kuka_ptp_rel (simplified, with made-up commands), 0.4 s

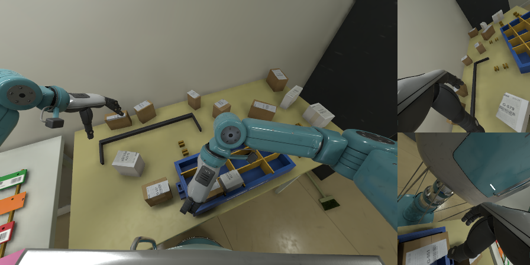R joints 64 24 -81 112 93 -73 -76, 271 11 140, 10 19 -98, -89 45 0, 69, tips 15 5 125, 21 89 126, 4 89 125. L joints 28 55 -14 114 65 -77 0, 468 310 216, 0 0 -100, -86 50 0, 96, tips 15 12 123, 21 -106 124, 4 -106 125. Torso joints 362. Base. Head 1 52. Camera 125 1 611, 62 1 -79, 2 -100 0

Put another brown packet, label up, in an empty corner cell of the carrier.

R: PTP_REL {A1 -1.35, A2 -1.73, A3 -0.19, A4 1.79, A5 -11.92, A6 6.17, A7 28.40}
R: GRIP(70.8)
